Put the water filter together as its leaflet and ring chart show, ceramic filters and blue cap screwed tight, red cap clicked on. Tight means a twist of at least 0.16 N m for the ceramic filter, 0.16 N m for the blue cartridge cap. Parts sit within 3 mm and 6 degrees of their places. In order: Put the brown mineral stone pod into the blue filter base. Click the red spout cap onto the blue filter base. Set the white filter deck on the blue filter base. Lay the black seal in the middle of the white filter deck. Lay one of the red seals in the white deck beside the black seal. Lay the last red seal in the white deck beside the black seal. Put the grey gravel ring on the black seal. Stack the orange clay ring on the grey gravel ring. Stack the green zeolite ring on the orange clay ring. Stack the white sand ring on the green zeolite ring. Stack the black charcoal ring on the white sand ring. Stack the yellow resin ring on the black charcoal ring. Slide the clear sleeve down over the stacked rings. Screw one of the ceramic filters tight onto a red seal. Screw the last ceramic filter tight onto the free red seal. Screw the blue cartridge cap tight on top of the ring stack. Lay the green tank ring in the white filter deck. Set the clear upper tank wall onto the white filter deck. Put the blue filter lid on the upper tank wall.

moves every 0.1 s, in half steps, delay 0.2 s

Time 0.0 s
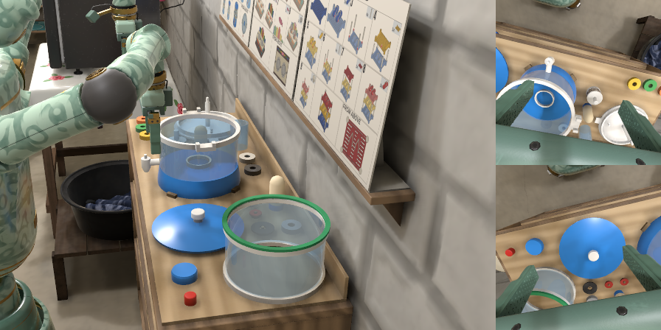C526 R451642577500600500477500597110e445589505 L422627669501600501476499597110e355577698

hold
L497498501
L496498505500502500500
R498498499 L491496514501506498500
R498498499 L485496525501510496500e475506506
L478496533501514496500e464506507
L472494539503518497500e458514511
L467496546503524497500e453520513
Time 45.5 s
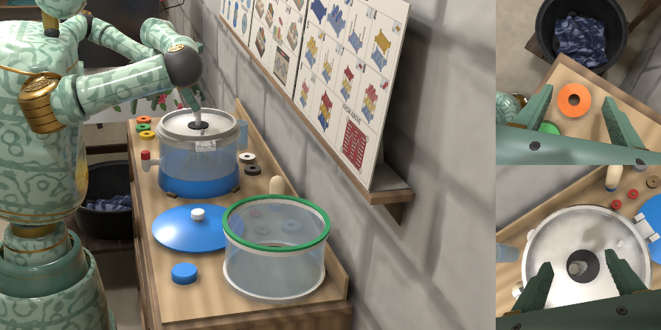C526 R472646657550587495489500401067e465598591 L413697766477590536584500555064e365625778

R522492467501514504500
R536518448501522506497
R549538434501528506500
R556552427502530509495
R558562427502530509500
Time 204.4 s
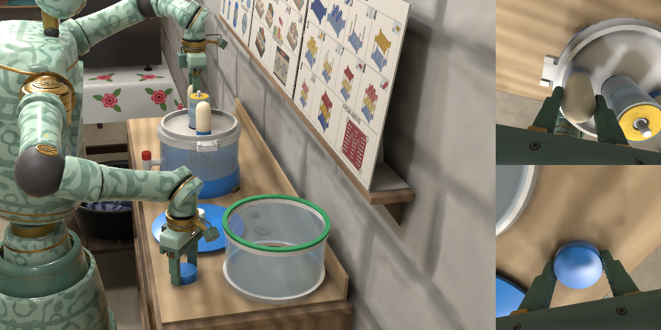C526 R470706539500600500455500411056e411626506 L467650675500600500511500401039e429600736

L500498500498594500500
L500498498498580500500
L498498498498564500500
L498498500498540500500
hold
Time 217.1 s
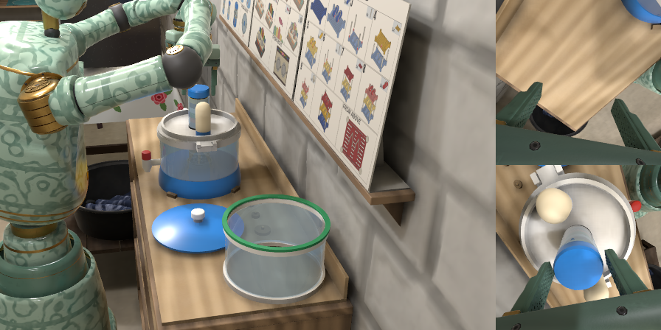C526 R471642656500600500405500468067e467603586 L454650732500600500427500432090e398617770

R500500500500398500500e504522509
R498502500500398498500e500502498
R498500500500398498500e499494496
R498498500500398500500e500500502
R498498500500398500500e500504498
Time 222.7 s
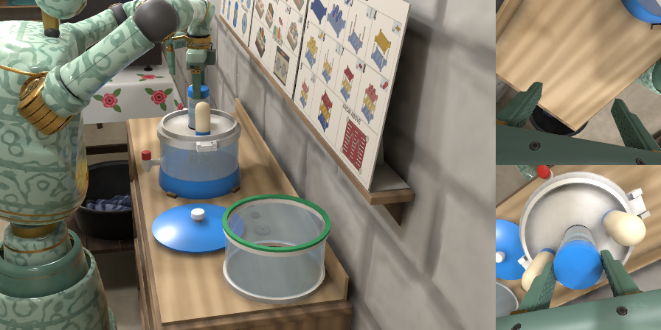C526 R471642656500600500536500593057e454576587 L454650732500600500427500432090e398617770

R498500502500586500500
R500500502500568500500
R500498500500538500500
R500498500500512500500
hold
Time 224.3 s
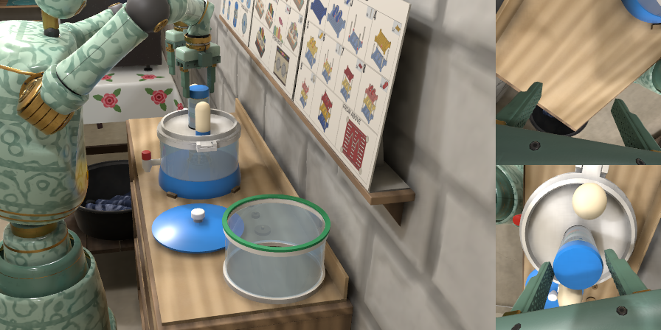C526 R471642657500600500565500576067e452574588 L454650732500600500427500432090e398617770

R498498500500398500500
R498500498500398500500
R498500498502400500500
R498500500502398500500
R498500500500398500500
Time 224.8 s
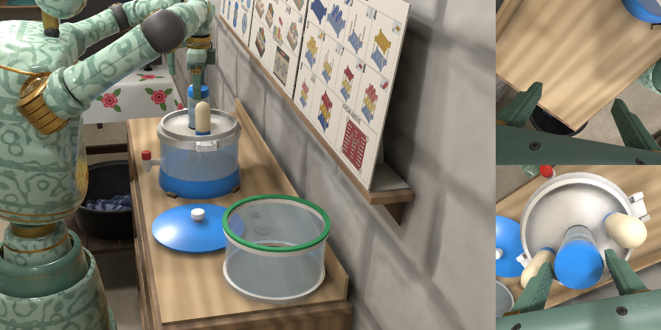C526 R471642656500600500484500599067e460585585 L454650732500600500427500432090e398617770

R500500500500398498500
R500500500500398498500
R498498500500398500500
R498498500500398500500
R498500500500398498500e515546507
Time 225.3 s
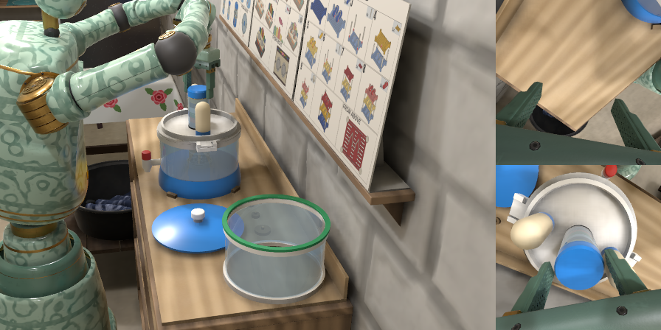C526 R471642657500600500410500543067e465596585 L454650732500600500427500432090e398617770

R498500498500398498500
R500500498500398500500
R500500500500398500500
R498500500500398500500
R498500500500398498500e503514507
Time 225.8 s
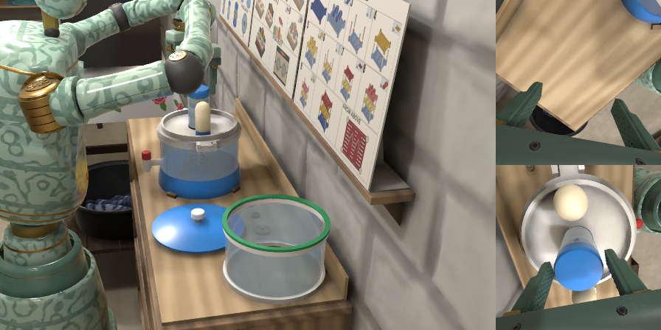C526 R471642656500600500418500442067e468607587 L454650732500600500427500432090e398617770

R498500500500398498500e500500500
R498498500500398500500e500500502
R498498500500398500500e500500500
R500500500502398500500e500498500
R500500500502398498500e500498500
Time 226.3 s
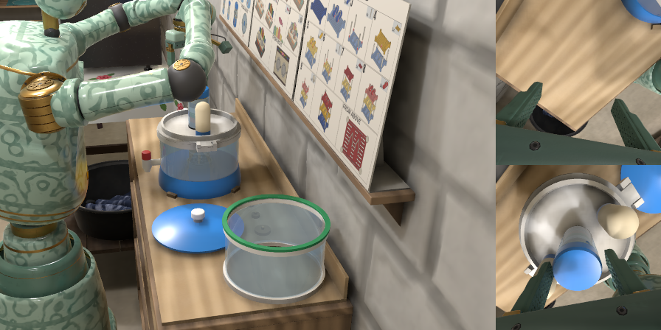C526 R471642657500600500491499400067e469610588 L454650732500600500427500432090e398617770

R498498500502398498500e500500500
R498498500500398500500e500502500
R498500498500398500500e500498500
R498500500500398500500e500502498
R500498500502398498500e500502498
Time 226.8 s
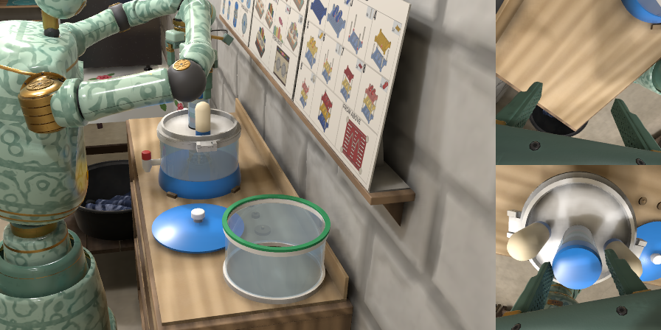C526 R471642657500600500577500436067e469609588 L454650732500600500427500432090e398617770

R500498500502396500500e500502500
R498500498500400500500
R498500500500414500500
R500500500500432500500
R500498500500462500500
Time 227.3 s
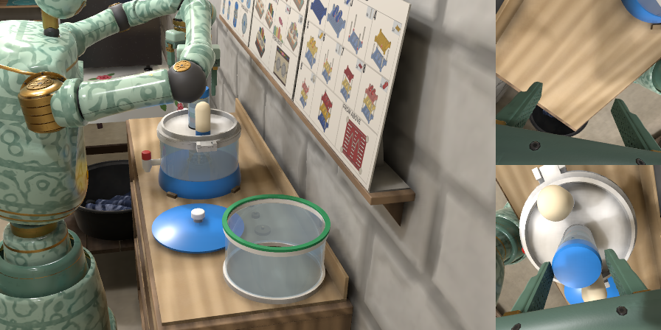C526 R471643656500600500597500525067e469613589 L454650732500600500427500432090e397617770

hold
R498498500500498500500
R498500500500500500487
hold
hold
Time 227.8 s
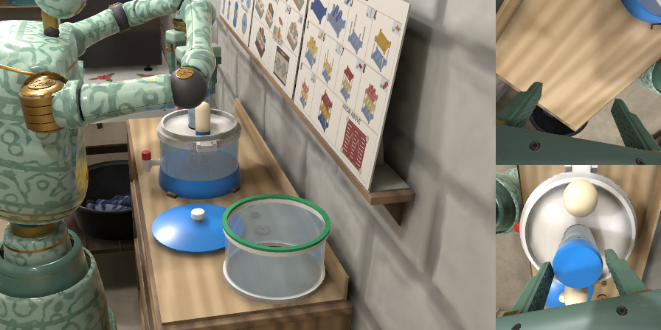C526 R471642657500600500588500548067e469614590 L454650732500600500427500432090e398617770

hold
R498498500500504500500
R498498500500528500500
R498498500500556500500
R498498500500580500500
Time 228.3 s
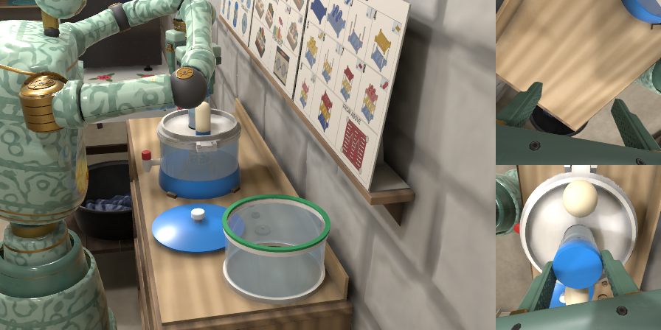C526 R471643657500600500592500540057e469613589 L454650732500600500427500432090e398617770

R498498498500594500500
R500498498498600500500
R500498500498600500500
R500498500498602500500
R500498498500602500500
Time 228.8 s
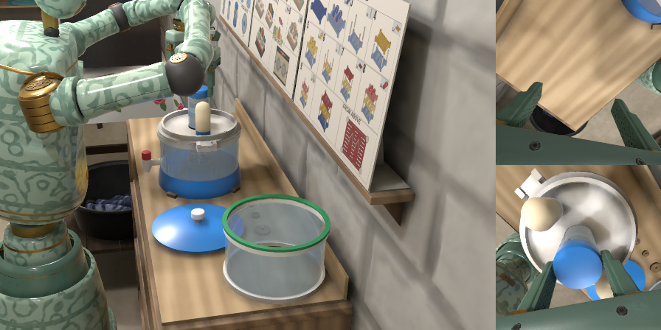C526 R471643657500600500586500448057e467603586 L454650732500600500427500432090e397617770

R500498498500604500500
R500498498498604500500
R500498498498602502500
R500498498498602502500
R500498498498602500500
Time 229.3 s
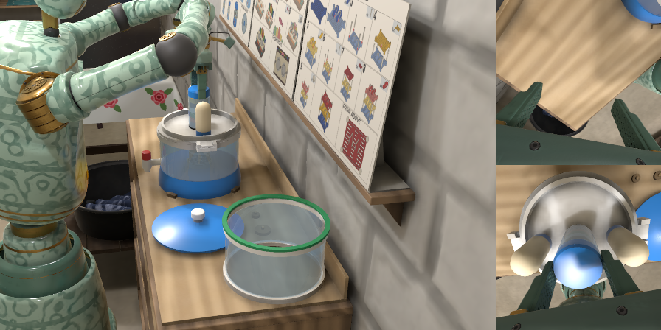C526 R471643657500600500515500401057e463592585 L454650732500600500427500432090e397617770

R500498498498602500500e472450507
R500498498498602500500
R500500498498602500500
R500500498498602500500
R498500498498602502500e482474511
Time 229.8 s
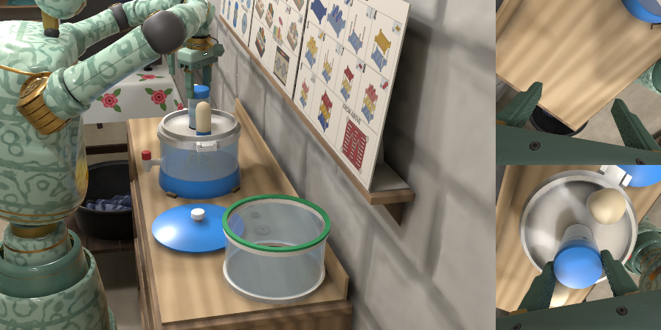C526 R471643657500600501428501431057e457580586 L454650732500600500427500432090e398617770

R498500498498602502500e491488506
R499498496498602502500e499500504
R497498495497604504500e501502504
R496498497497602504500e504506499
R496500497499600504500e502502502
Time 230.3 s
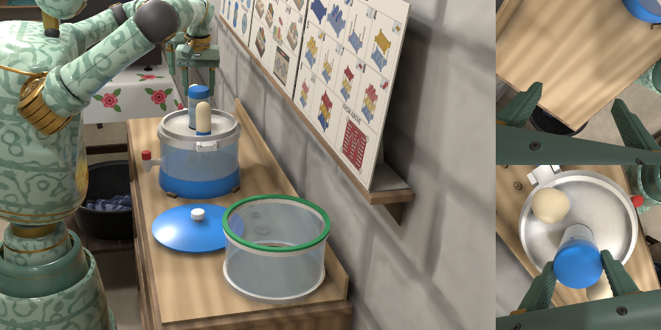C526 R471643657501600500402501521057e454577587 L454650732500600500427500432090e398617770

R498498498499602504500e500500500
R496498497502602502500e502502498
R496498497502604502500e505506495
R496498499502602502500e500500498
R496498499502602502500e498498500
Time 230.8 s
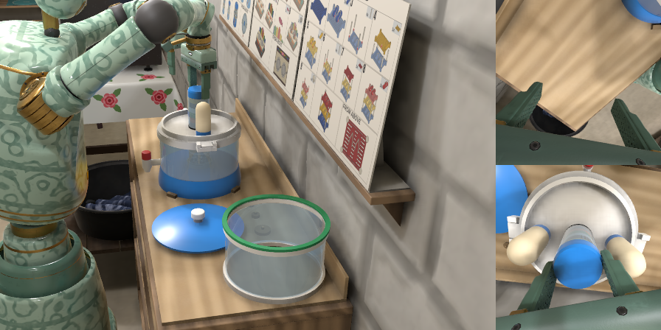C526 R471643657501600499471501596057e454577587 L455650732500600500427500432090e398617770

R496498499502602502500e500500498
R498498500502602502500e500500498
R498498502502602500500
R498498502500600500500
R498500502500588500500
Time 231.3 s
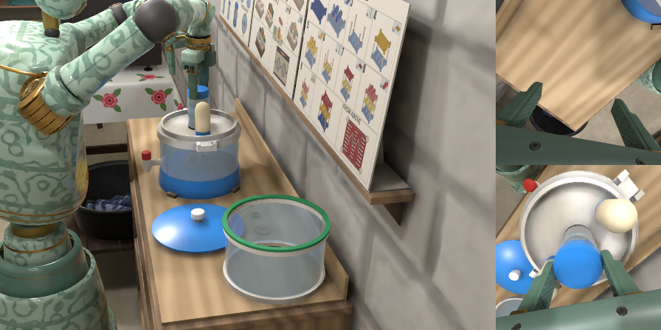C526 R471643656500600500553500584057e453575588 L454650732500600500427500432090e398617770

R500498502500570500500
R500498500500538500500
R500498500500512500500
hold
hold
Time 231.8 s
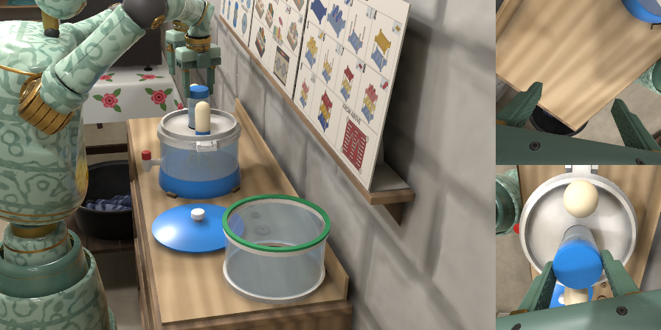C526 R471643657500600500588500547057e448570590 L454650732500600500427500432090e398617770

R500498500500500500510
hold
hold
hold
R498500498500484500500
R498500498500458500500
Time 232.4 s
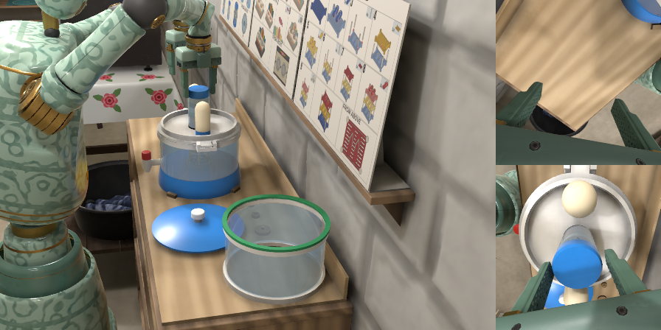C526 R471643657500600500588500547067e448570590 L454650732500600500427500432090e398617770

R498500500500432498500
R498500500500412498500
R498498500500402500500
R498498500500398500500
R500500500500398500500
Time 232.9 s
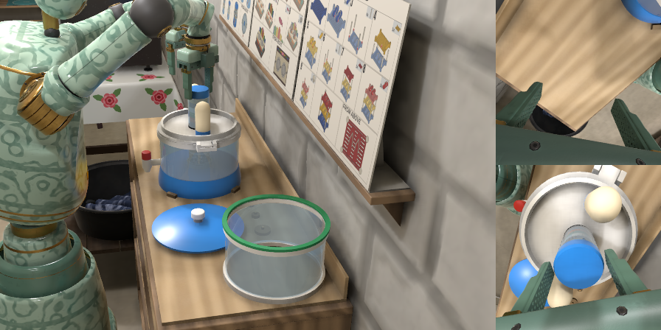C526 R471643657500600500549500587067e454577587 L454650732500600500427500432090e398617770

R500500498500400500500
R498500498500398500500
R498500500500398498500
R498500500500398500500
R498500500500400500500
